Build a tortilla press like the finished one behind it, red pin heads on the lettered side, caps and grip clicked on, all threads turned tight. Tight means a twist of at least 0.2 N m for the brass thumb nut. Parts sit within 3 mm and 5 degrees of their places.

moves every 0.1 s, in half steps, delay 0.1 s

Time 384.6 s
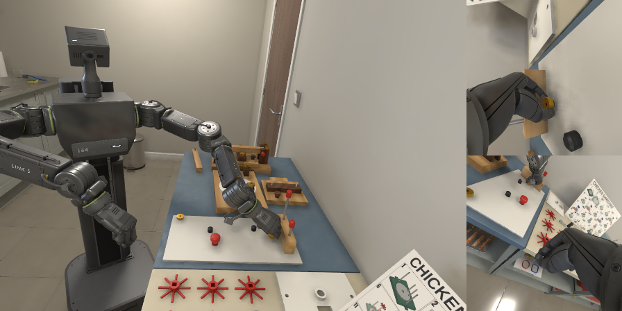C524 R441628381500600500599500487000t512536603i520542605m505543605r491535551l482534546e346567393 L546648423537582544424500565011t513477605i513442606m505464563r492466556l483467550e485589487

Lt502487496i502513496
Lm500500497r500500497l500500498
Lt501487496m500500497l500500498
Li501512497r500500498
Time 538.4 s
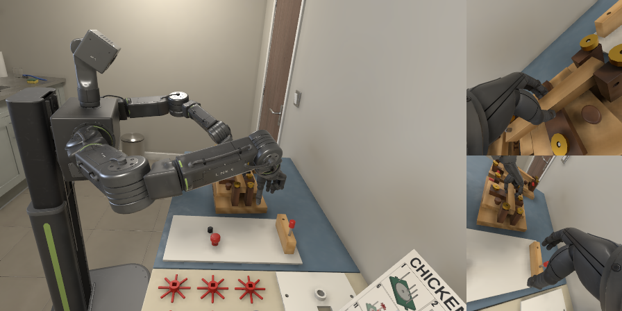C524 R532601408500600500552500585066t513500604i520578605m505578605r492533556l483532550e453572363 L517630491499600500401499485022t513479604i520444605m506444605r492464547l482465543e443575544

L497500500500502500500t500499500i500501500m500501500
Lt500501500i500499500m500499500
L497496500500500500500t500501500i500498500m500498500e501496496
L496478502t500501500i500498500m500497500e499482494
Re500490503 L496454502t500502500i500497500m500497500
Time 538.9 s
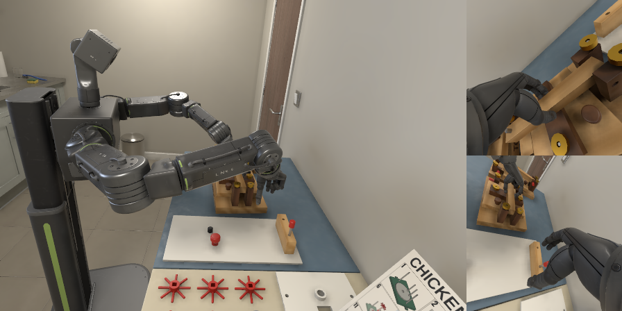C524 R532601408500600500552500585066t513500604i520578605m505578605r492533556l483532550e453572363 L517630491499600500401499485027t513482605i520442605m506442605r492464547l482465543e443575544

L496432502t500507500i500492500m500492500r500500502l500501503
L497424500t500506500r500501503
L499432502t500504500r500502506l500502505
L499452502t500501500l500500503
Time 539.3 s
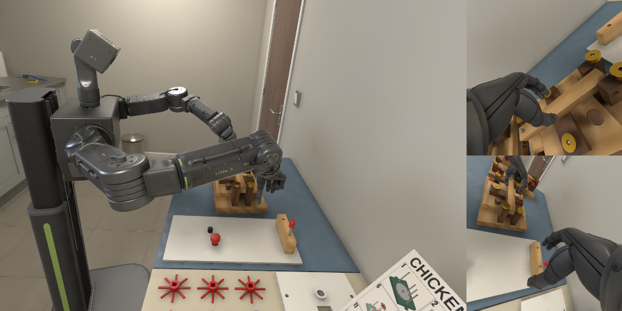C524 R532601408500600500552500585066t513500604i520578605m505578605r492533556l483532550e453571363 L517620491499600500401499485040t513488605i521435605m506435606r492465550l482466545e443569544

L499472502r500500503l500500502
Lr500500502l500500501
L496494502i499500500m499500500r500500502
Ll501500501
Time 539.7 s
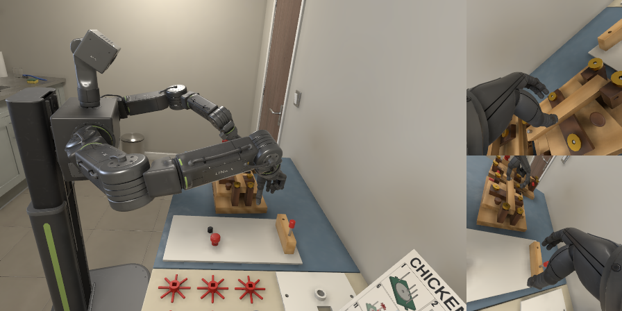C524 R532601408500600500552500585066t513500604i520578605m505578605r492533556l483532550e453571363 L518615491499600500401499485041t513488605i520434605m506434606r492466554l481467548e442567544

hold
hold
Ll500501501 B500497498
B500488490
B500476480
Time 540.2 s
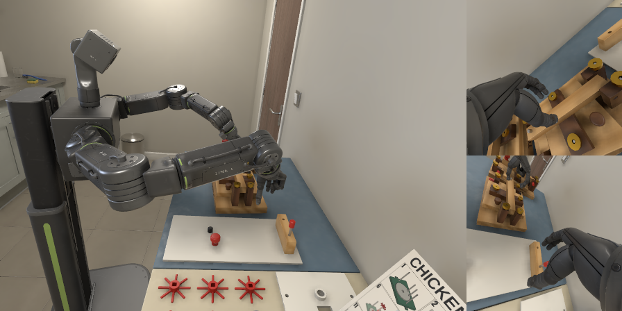C524 R532601408500600500552500585066t513500604i520578605m505578605r492533556l483532550e453571363 L517615491499600500401499485041t513488605i520434605m505434606r492466555l482467549e442567543

B499464470
B498454462
B498448456
L497498497500500500500 B498445454
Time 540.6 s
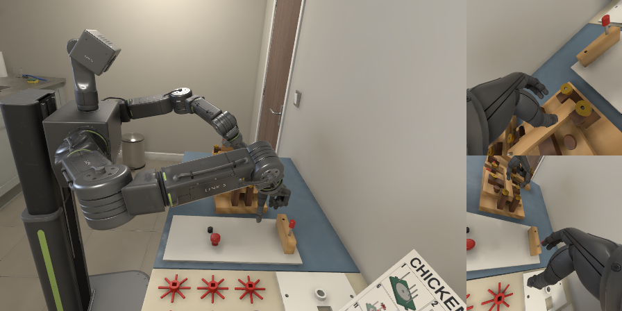C524 R531601383500600500559500581066t513500604i520578605m505578605r492533556l483532550e448571344 L523615467499600500400499493041t513488605i520434605m505434606r492466555l482467550e452567524

B497446455
B497450459
B498458464
B499468473
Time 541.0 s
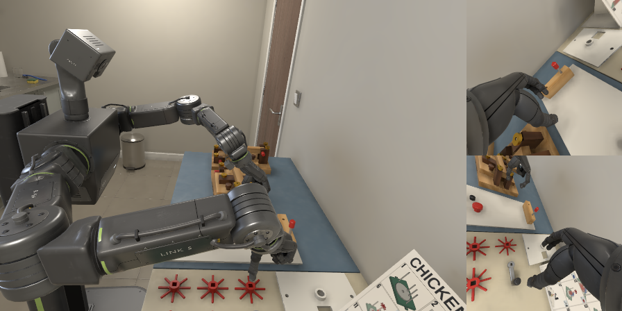C524 R524601340500600501569500573066t513500604i520578605m505578605r492533556l483532550e438571313 L527615425499600500400499506041t513488605i520434605m505434606r492466555l482467550e464567492

B500481483
hold
hold
hold
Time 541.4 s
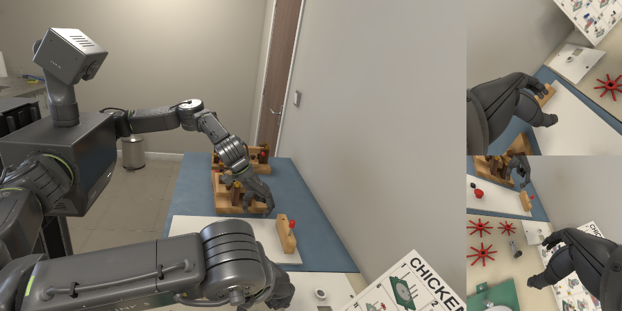C524 R520601323500600501573499569066t513500604i520578605m505578605r492533556l483532550e432571301 L527615407499600501401499511041t513488605i520434605m505434606r492466555l482467550e469567479

hold
hold
hold
hold
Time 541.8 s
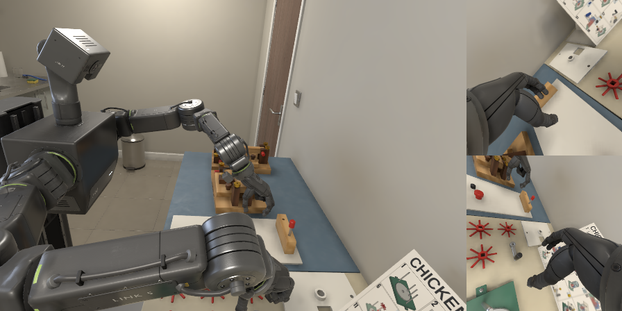C524 R520601324500600500572500569066t513500604i520578605m505578605r492533556l483532550e432571301 L527615408499600500401499511041t513488605i520434605m505434606r492466555l482467550e468567478

hold
hold
hold
hold
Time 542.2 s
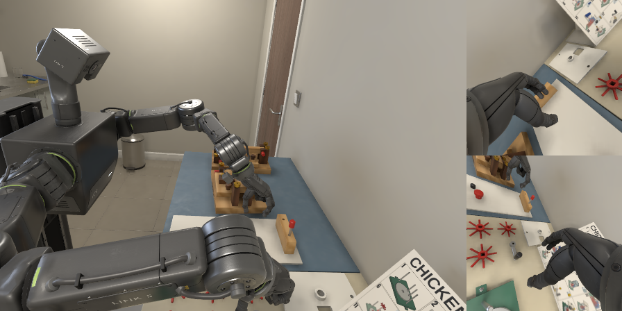C524 R520601324500600500572500569066t513500604i520578605m505578605r492533556l483532550e432571301 L528615408499600500401499511041t513488605i520434605m505434606r492466555l482467550e468567479

hold
hold
L502498504493496496500t500498500m500501500
L508498506485490493500t500492499i500504500m500504499r500500499
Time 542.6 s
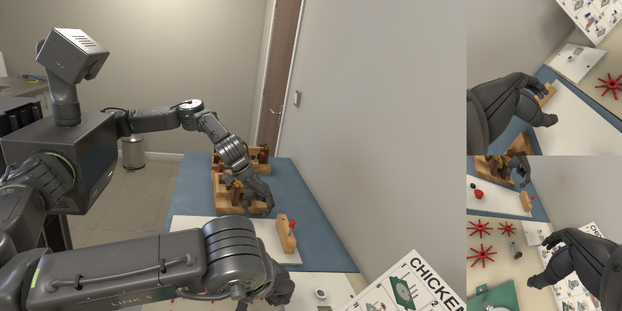C524 R520601324500600501572500569066t513500604i520578605m505578605r492533556l483532550e432571301 L527615408499600500401499511041t513488605i520434605m505434606r492466555l482467550e468567479

L518500510472482487500t500498500i500501500m500501500r500500501
L525502513457476483500
L534502518448468478500
L539502519441464475500
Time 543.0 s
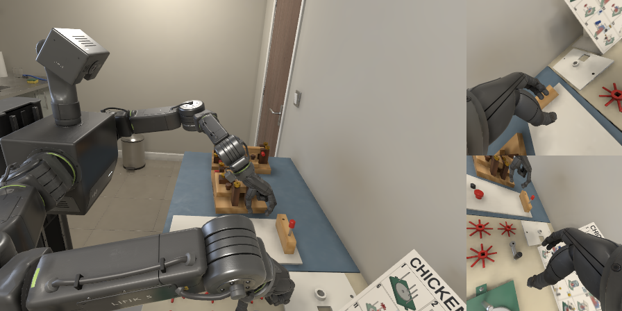C524 R520601324500600501572500569066t513500604i520578605m505578605r492533556l483532550e432571301 L530615409505599487400505503036t513485605i520436605m505436605r492466556l482467550e469569483

L542504519436462474500r500500499
L542506519435462472500e497560542
L540506517435460472500e497568532
Re503496503 L541506516435460472500e498574519
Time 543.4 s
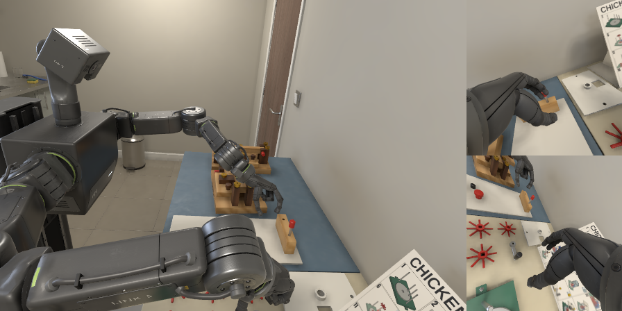C524 R520601324500600500572500569066t513500604i520578605m505578605r492533556l483532550e432571301 L538616410524587457404515478038t513486605i520435605m505435606r492466555l482467550e468577491

L541506516435460472500e498584506
L543508514435460472500e495588496
L541508513436460471500e494594482
L540508512438462472500e490608468
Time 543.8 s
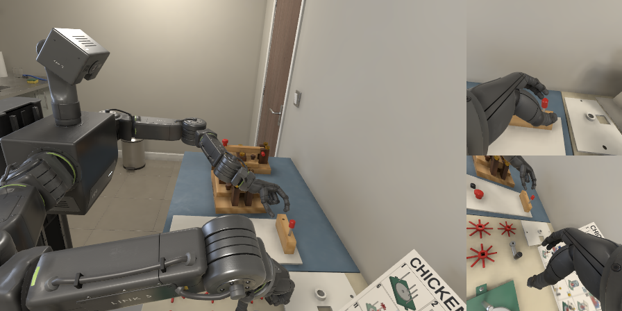C524 R520601324500600500572500569066t513500604i520578605m505578605r492533556l483532550e432571301 L546616412547562438414516451038t513486605i520435605m505435606r492466555l482467550e468590494

L536508509442464473500e485610459
L532508511448468478500e481606451
L526516509457472480500e479592447
L519524508466478485500e478580448
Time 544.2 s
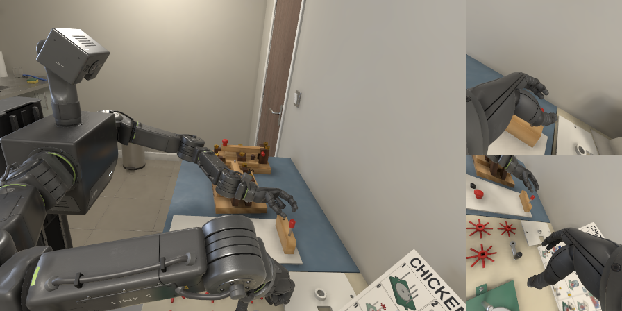C524 R520601324500600500572500569066t513500604i520578605m505578605r492533556l483532550e432570301 L554616413567532433428507431038t513486605i520435605m505435606r492466555l482467550e466606489

L513530506478486489500e480562458
L506530505488492496500e483546470
L500520503
hold
